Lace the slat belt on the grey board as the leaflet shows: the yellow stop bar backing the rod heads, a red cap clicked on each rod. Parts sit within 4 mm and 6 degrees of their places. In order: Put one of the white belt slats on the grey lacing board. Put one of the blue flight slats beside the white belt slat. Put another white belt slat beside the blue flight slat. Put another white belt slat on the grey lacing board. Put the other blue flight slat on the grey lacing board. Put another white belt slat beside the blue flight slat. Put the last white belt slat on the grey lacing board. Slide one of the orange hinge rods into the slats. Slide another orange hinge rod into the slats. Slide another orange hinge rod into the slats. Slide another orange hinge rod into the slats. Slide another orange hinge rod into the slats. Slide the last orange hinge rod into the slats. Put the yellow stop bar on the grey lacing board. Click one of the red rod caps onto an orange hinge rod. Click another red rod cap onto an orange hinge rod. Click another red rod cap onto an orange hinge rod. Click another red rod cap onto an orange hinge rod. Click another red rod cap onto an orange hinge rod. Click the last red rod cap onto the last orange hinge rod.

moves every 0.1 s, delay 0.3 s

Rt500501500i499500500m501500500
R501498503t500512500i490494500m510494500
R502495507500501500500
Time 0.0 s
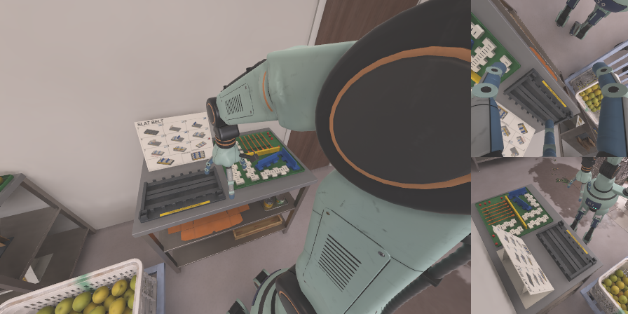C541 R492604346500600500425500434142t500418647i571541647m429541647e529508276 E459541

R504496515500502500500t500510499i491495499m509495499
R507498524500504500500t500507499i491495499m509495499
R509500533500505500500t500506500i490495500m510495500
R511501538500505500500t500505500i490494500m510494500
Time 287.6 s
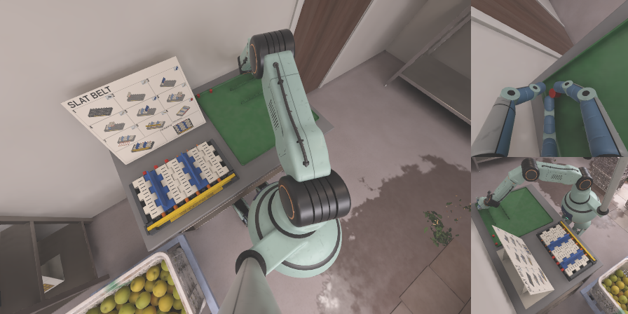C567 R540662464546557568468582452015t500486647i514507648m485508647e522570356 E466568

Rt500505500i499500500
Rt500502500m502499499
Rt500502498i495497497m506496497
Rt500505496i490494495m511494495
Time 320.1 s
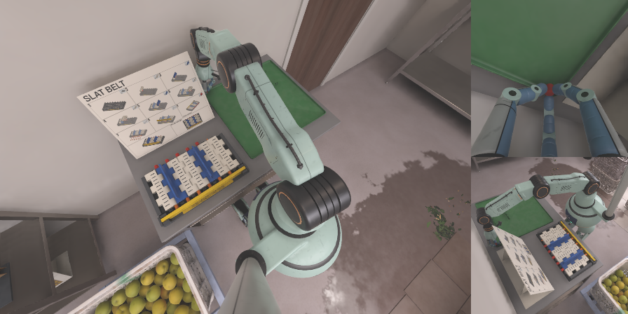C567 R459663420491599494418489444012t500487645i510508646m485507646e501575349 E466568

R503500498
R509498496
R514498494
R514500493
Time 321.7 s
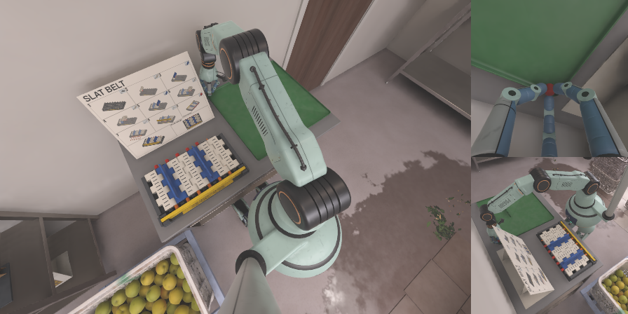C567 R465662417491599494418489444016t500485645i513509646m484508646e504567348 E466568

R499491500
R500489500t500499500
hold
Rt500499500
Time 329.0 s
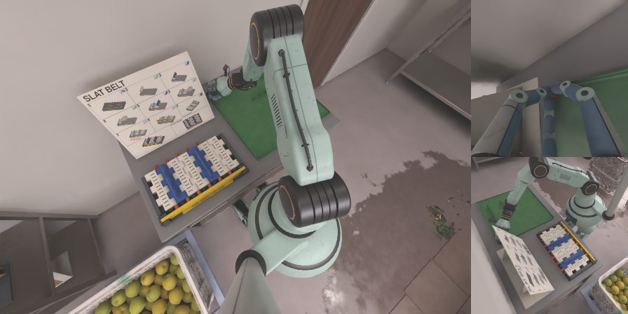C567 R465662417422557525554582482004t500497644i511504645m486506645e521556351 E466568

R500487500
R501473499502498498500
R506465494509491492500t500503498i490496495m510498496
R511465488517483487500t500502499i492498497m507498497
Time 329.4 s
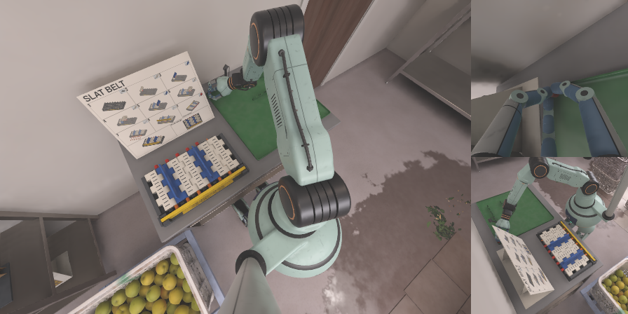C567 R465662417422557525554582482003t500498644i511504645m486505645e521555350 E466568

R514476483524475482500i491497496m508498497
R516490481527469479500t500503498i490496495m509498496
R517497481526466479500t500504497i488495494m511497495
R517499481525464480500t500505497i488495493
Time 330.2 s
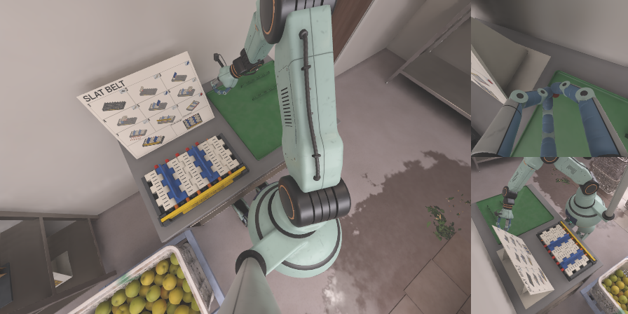C567 R477646403439578515561534572001t500499643i511505645m488503644e524533337 E466568

R513500480517457484500
R511500480515457486500
R508500480513456487500
R506500480512454487500
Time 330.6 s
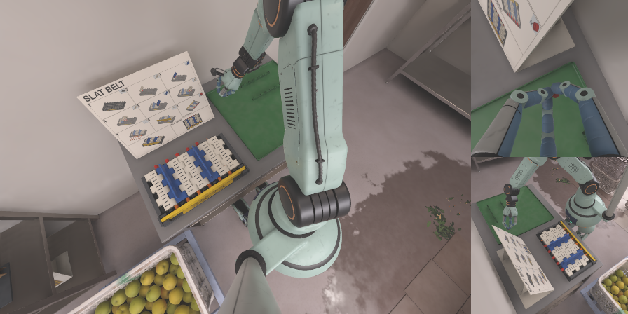C567 R483646395452587508517501599001t500499643i511505645m488503644e523528332 E466568

R503500481510454489500
R501500481508454490500i487494493m511498495
R499500481506453491500
R496500481504453492500
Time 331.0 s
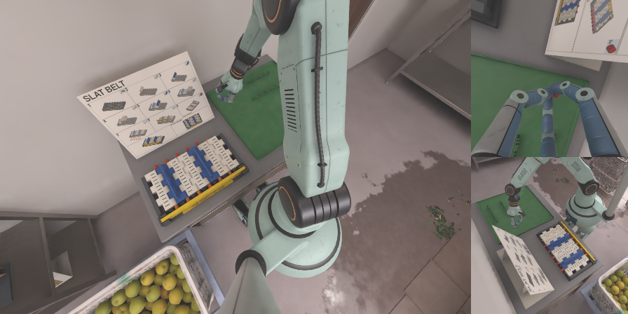C567 R487646385469595497444484581001t500499643i511505645m488503644e521525328 E466568

R494500481502453493500
R492500481500453494500
R489501481498453496500
R486500481496453497500
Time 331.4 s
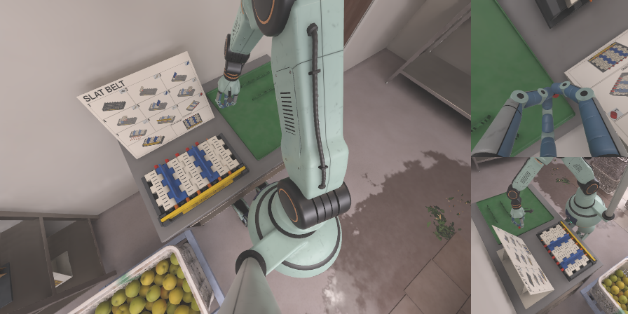C567 R487646378484598489406488531001t500499643i511505645m488502644e517525326 E466568

R484500481494453498500
R482501482492453499500
R480501482490453500500
R480501482488455501500
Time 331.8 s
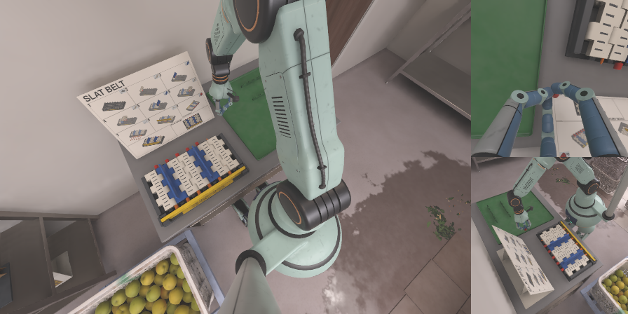C567 R482646369501598480408493461001t500499643i511505645m488502644e510527325 E466568

R479501481486455503500
R479501481484455504500
R480501482483457504500
R479503482481458505500
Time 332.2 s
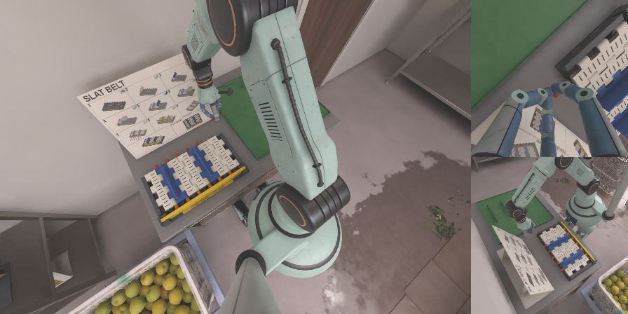C567 R474646361518594471455481413001t500499643i511505645m488502644e500534325 E466568

R480513483480461506500
R483523484481466506500
R490527491488480504500
R496525496495491502500
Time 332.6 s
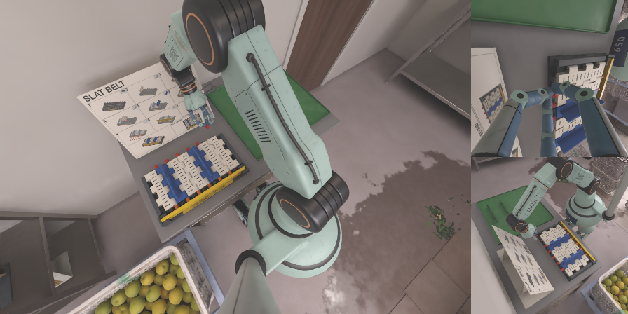C567 R465647353534587463517456412001t500499643i511505645m488502644e490543326 E466568

R499516499
R500508499
hold
hold
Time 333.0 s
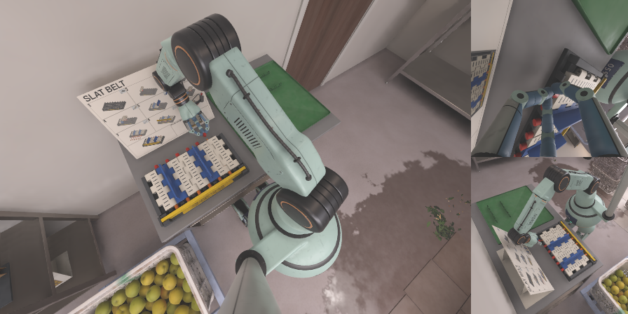C567 R462658349540582460541445428001t500499643i511505645m488502644e484552328 E466568

hold
R500499499497499499500
R500499498495498498500
R502501496
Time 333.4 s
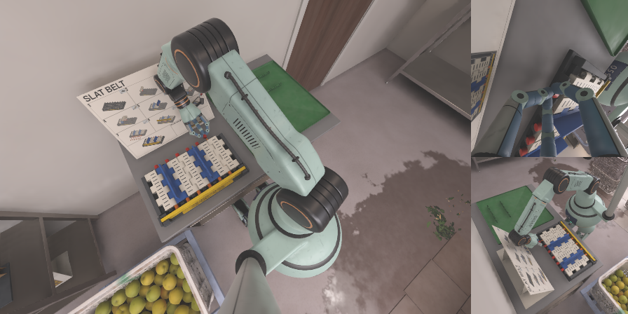C567 R462659349540582460541445428001t500499643i511505645m488502644e484552328 E466568

R503502495
R504504496
R504506496
R504505494t500505497
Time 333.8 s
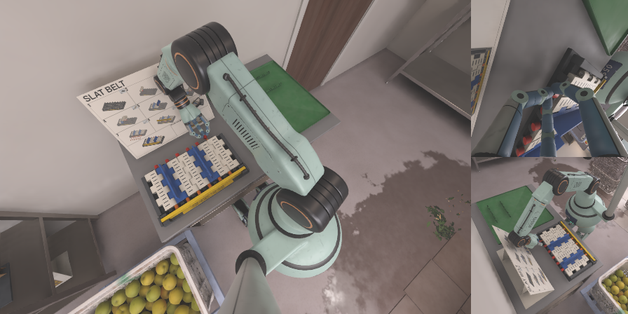C567 R462659348542580457542441431001t500499643i511505645m488502644e484554328 E466568

R505502492i487496493
R504500493i487497494m510500496
hold
hold
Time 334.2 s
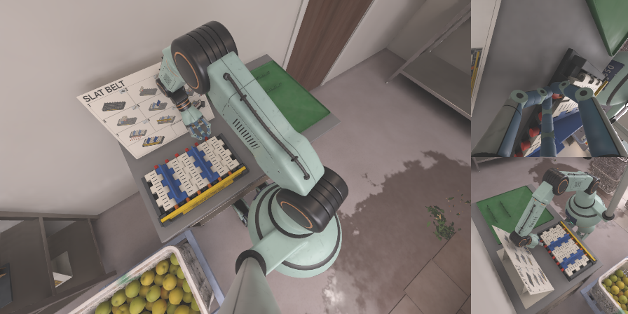C567 R464661346542580458542442431002t500497644i511503645m488501644e484553328 E466568

Rt500508496i489498495
hold
R500500498t500510495m509500496
R498501502t500507496i488496493m508499496
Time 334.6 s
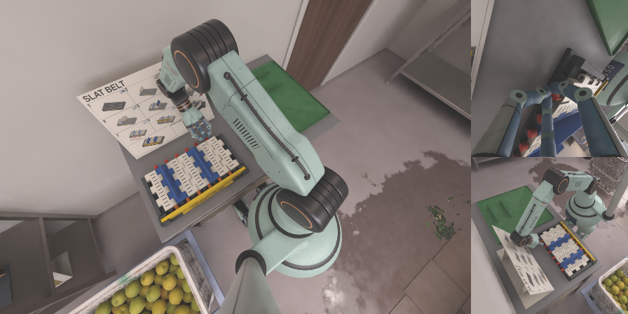C567 R464661346542580457542441431000t500497644i510503645m491501643e484553328 E466568

R496501505m508499496
R495500506
R495500506t500498503i498501502m499503504
R496500506
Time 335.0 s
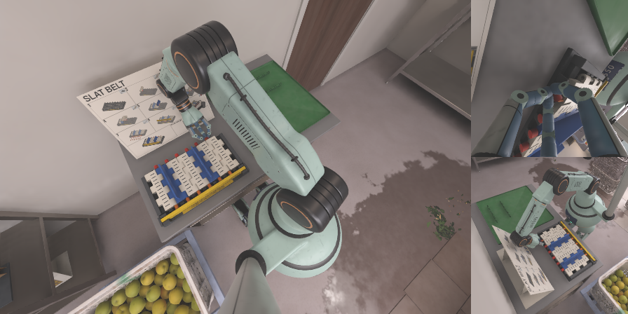C567 R463661347542580457542441431000t500498644i509504645m491503643e484554328 E466568

R498500504t500499502i497500501m502501502
R499500502i494498499m505499500
Ri493497499m506498500
Rm506498500
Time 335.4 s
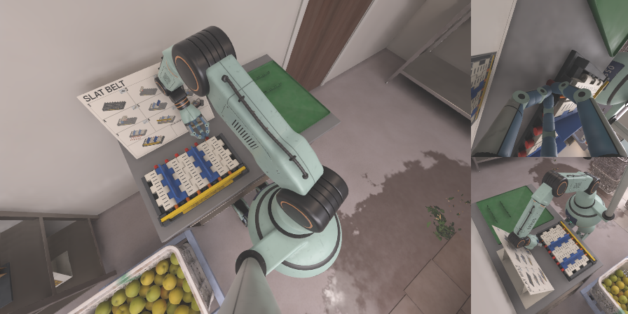C567 R461661349542580457542441431002t500496647i510505648m489505647e483556329 E466568

Rt500503498i494498497m506498497
Ri493498496m506498496
Ri493498496
Rt500504498i492497496m507497497
R500496500501501500500t500502498i494498496m505498497
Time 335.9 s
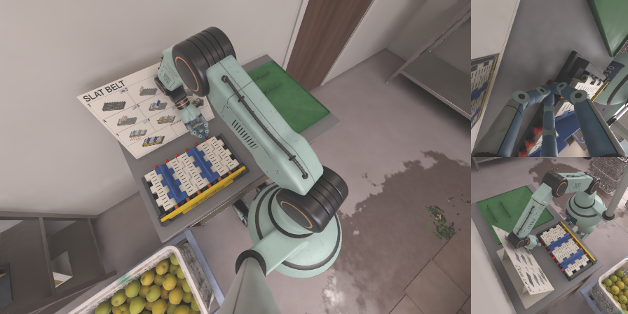C567 R461661350542580457542441431000t500495647i509504648m492504647e483556329 E466568

R500490499503502501500t500496499i499501498m500501498
R501491497507505504500t500491500i504504499m496503499
R501496495510510506500t500490501i505504500
R501500495512513507500t500494500i504503500
R501501495514514508500t500498500i502501500
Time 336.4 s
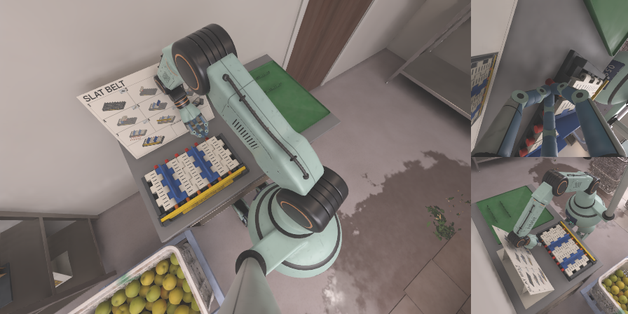C567 R461658349540582459541444428002t500493646i509504647m491504646e485551327 E466568

R502501496512512507500
R501500497508508506500
R500500498505505504500
R500500499
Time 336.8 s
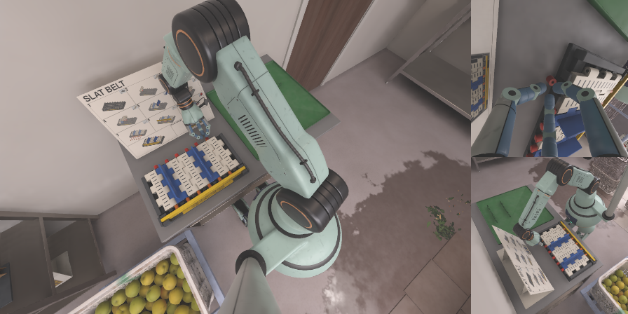C567 R461659347524592470531463412013t500485646i513507647m488507646e491539323 E466568

hold
hold
R500505500
R500510499
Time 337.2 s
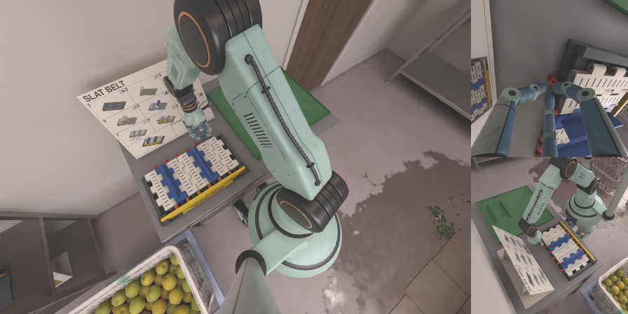C567 R462659347518595474526470408013t500485647i513507647m488507646e492536322 E466568

R499509501
R499505503
R499502506
R499501508
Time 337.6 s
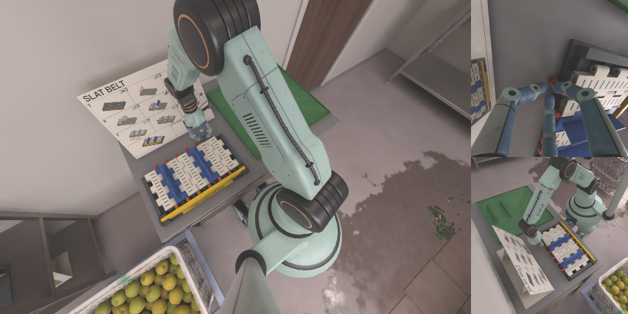C567 R461662347518595474526470408013t500485647i513507647m488507646e491538323 E466568

R498501509
R498501510i500498500
R499501510
R499501509i501497500
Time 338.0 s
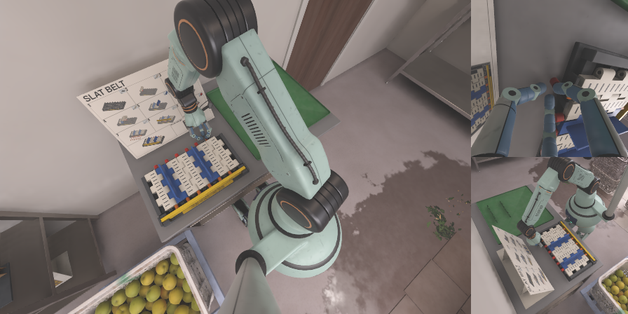C567 R461662350518595474526470408013t500485647i512509646m488507646e491540324 E466568

R498499508i501497500
R498496507
R499491504
R500487501i500501500
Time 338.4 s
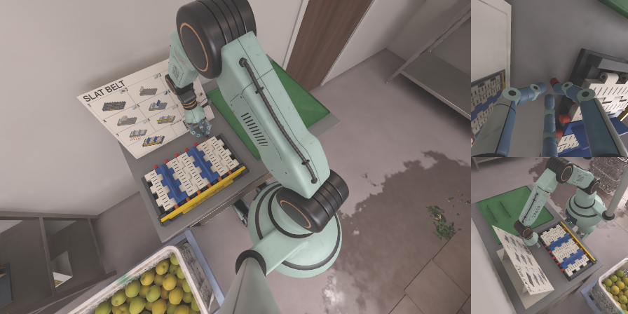C567 R460662354518595474526470408013t500485647i512507646m488507646e491542326 E466568

R500490500
R500495499
hold
R500500500
